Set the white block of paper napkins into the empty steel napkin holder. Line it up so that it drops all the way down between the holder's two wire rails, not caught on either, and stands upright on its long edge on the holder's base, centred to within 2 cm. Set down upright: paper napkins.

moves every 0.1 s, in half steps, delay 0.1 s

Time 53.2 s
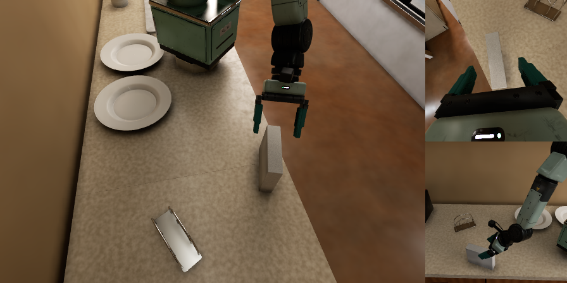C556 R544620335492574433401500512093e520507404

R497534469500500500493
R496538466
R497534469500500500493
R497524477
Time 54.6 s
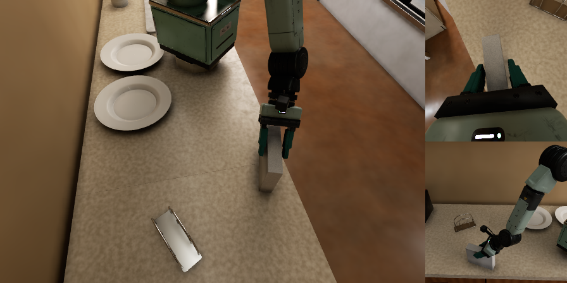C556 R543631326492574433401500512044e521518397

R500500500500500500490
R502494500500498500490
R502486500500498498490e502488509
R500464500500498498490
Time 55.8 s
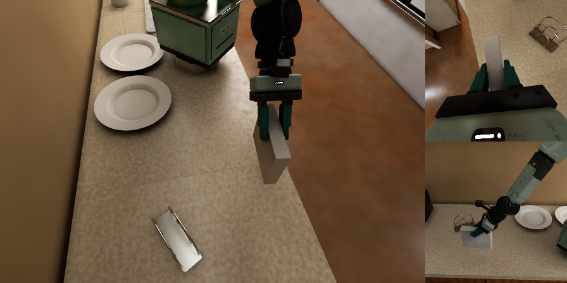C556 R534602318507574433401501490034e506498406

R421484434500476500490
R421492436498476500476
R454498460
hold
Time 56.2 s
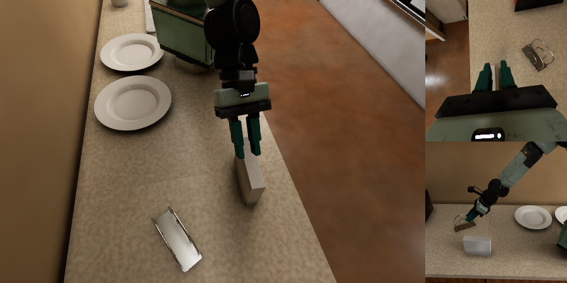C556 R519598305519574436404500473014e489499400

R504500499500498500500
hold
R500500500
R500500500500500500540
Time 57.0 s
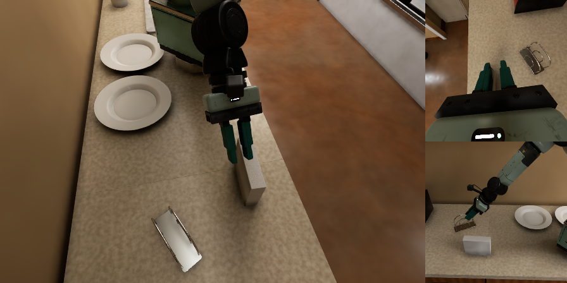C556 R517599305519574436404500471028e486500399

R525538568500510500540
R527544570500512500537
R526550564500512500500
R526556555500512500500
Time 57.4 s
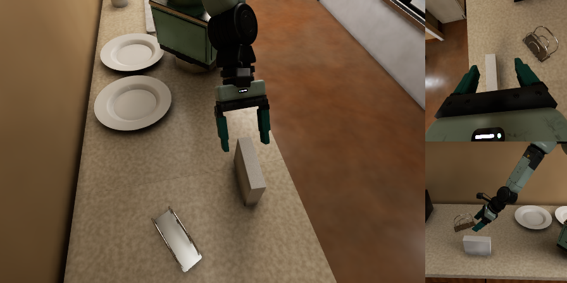C556 R522606318515574434402500478085e482500399

R520556536500510500500
R514552518500506500500
R509538504
R505522497
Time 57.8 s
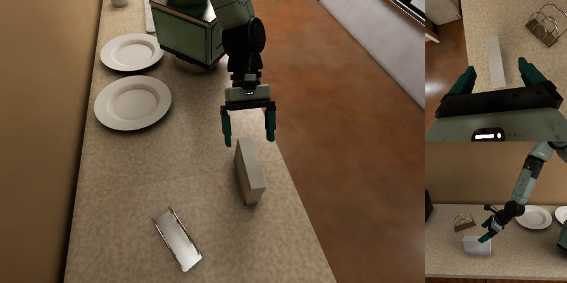C556 R526617326510574433401500485094e484506394

R501508496
hold
R498500500500502500500
hold
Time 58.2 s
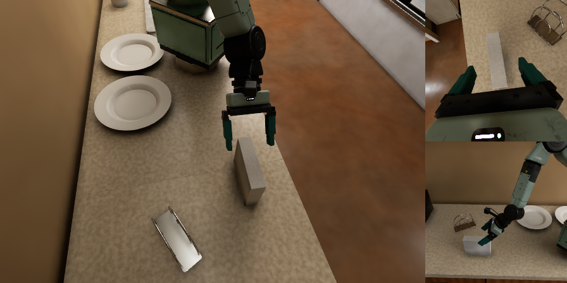C556 R526620325510574433401500485094e484509392

hold
R502506492500500500494
R502516484500500500487
R504528476
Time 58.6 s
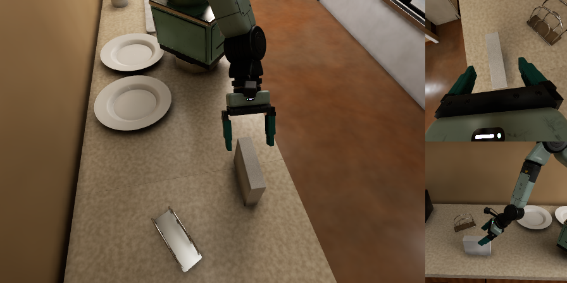C556 R526621325510574433401500486091e484509391

R505534470500498500493
R505534468
R503532470500500500493
R503524478
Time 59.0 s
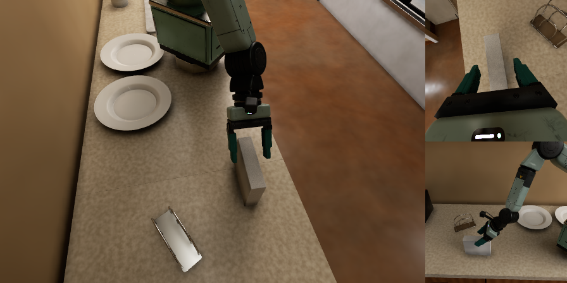C556 R527627319510574433401500485074e485516387

R503514486
hold
hold
hold
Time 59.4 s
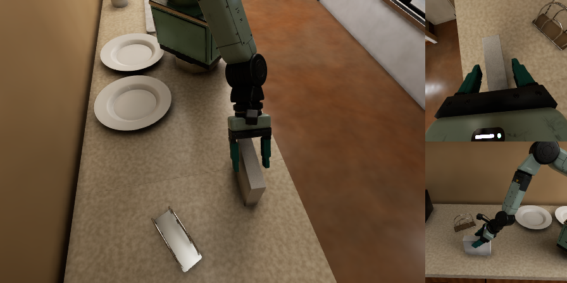C556 R528630316510574433401500485067e486520385

R500500500500500500460
R500500500500500500460
R500500500500500500460
R500500500500500500460
R500500500500500500460
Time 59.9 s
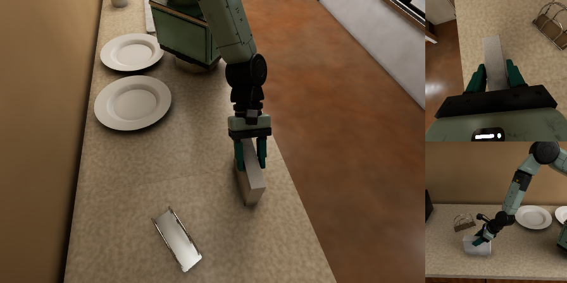C556 R528630316510574433401500485041e486520385

hold
R500494500
R500484500
R500462500500498500500
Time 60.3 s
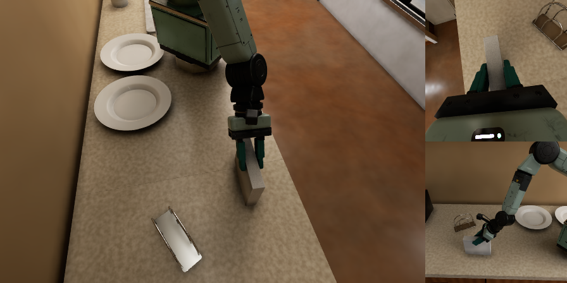C556 R528630316510574434401500485034e486520386

R498432500500492500500
R495408495500488500500
R488392489500484500500
R475400476500480500500
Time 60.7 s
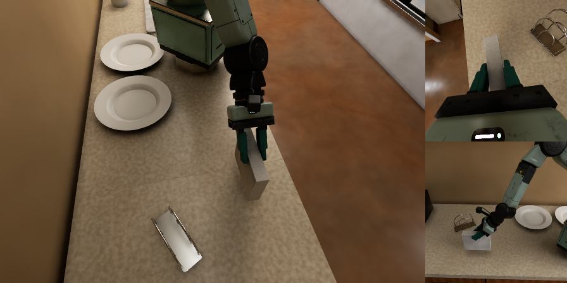C556 R527618316513574434402500481034e485510391

R454414458500478500500
R433438443500480500500
R425460435500480500500
R420480430500480500500
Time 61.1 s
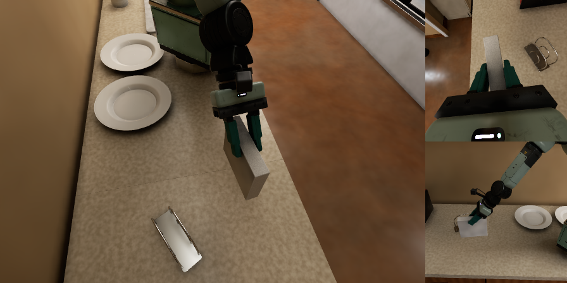C556 R519600308522574437406500467034e482500399

R415490426498480500500
R415498426498482500500
R415502426500482500500
R418510429500482502500
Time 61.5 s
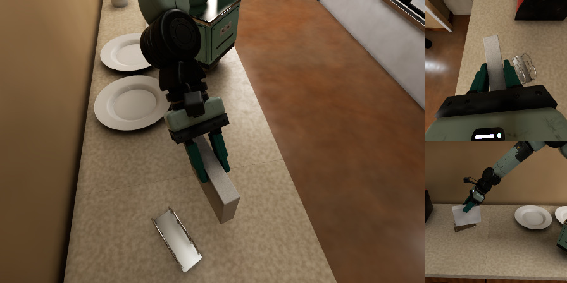C556 R502597293531574440411500454034e473507394

R419516432498482501500
R437522446498484500500
R455524463498488500500
R474522478500492500500
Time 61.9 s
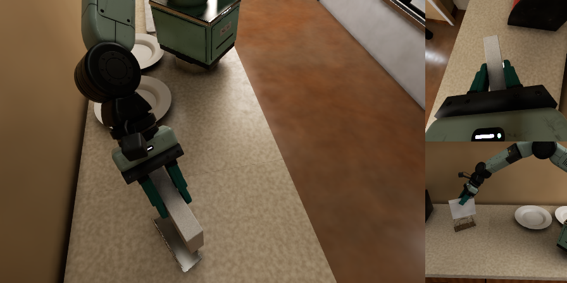C556 R486600280538574445418500443034e466521386

R490514489
R499506496
hold
hold
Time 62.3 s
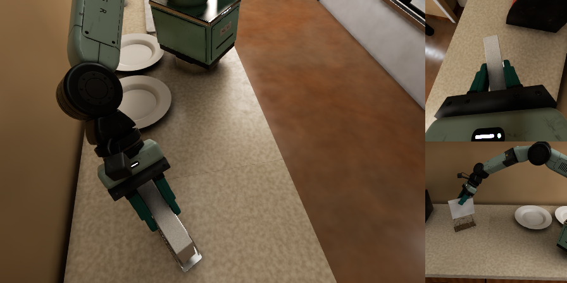C556 R483604277540574446420500440034e464528383

hold
R502504500
R504512499499500498500
R504520499
R500524500500502498500
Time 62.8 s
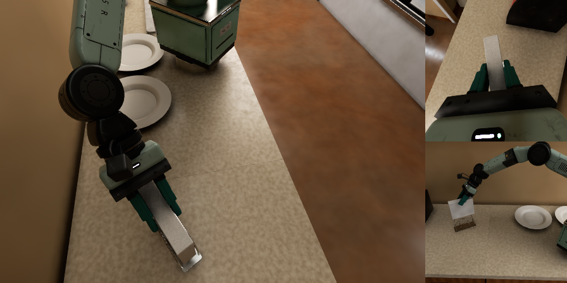C556 R483605277541574446420500440034e464529383

R500530500
R500536500
R500546500
R498554500
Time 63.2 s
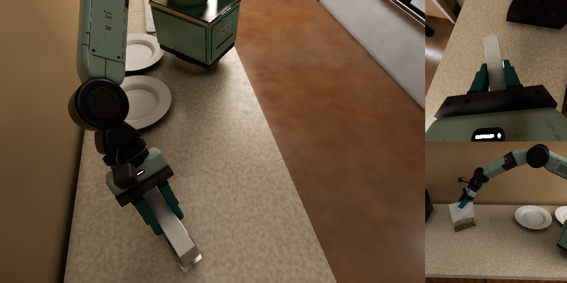C556 R483611277541574446420501440034e464532382

R500558500
R500556500
R500552500
R498544500
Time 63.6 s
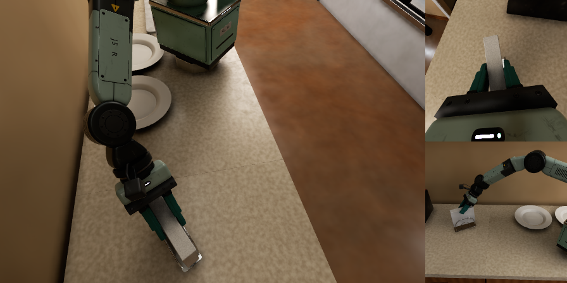C556 R483622277541574446420501440034e463540380

R500530500
R500518500
hold
hold
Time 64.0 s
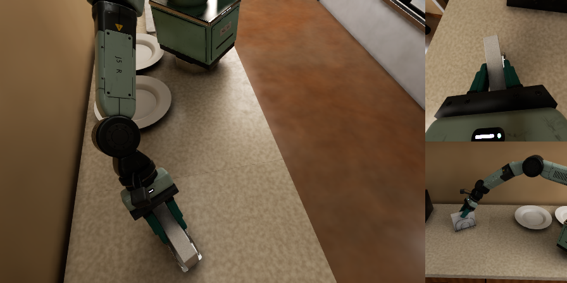C556 R483629277541574446420501440034e462545379

hold
R500500500500500500522
R500500502500500500536
hold
R498496501500500498537
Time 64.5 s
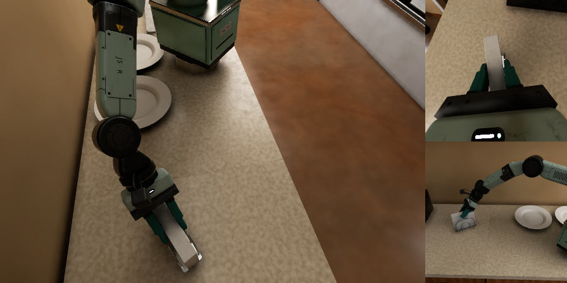C556 R483629277541574446420500440035e462545379

R494488507
R489476512500500500512
R485458521
R480442532500500500504
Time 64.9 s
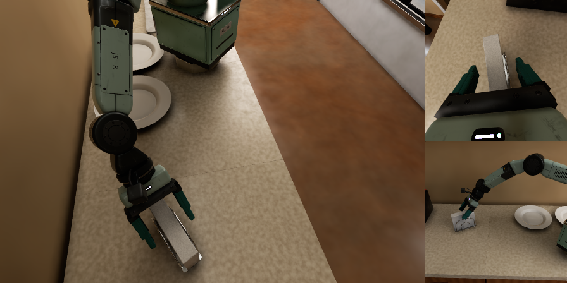C556 R482627278541574446420501440082e461542380

R474432539
R473432543500498500504
R477438546e470430540
R480446549500500500504
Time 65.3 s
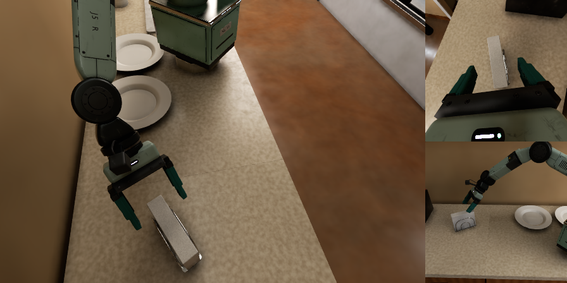C556 R477614285541573446420501440090e456527386

R487464538
R492480525
R497492512
hold
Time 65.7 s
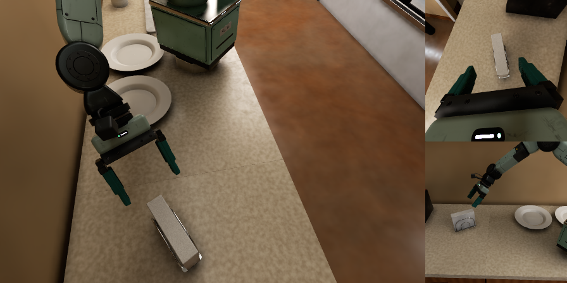C556 R474606293541573446420500441094e452516392

hold
hold
hold
hold
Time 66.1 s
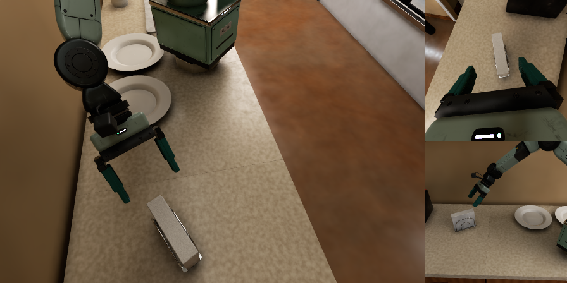C556 R474605294541573446420501440094e452516393

hold
hold
hold
hold
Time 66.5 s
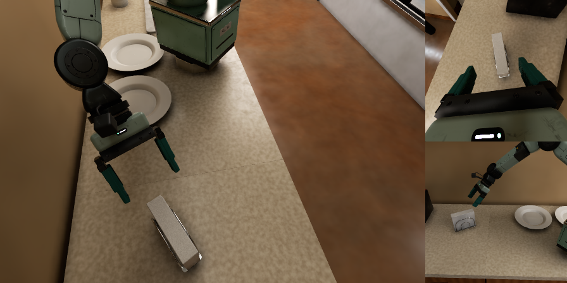C556 R474605294541573446420501440094e452516393

done
